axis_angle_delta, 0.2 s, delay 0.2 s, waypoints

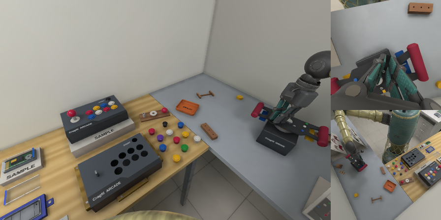R 710 -267 152, -5 11 -99, 88 47 0, 12. Base. Camera 130 28 575, 71 26 -65, 34 -94 0

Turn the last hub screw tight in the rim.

position: 0.5 0.2 0.0; rotation: 0.00 -0.01 -1.00 16.4; gripper: 0.6
base: 0.0 0.0 0.0
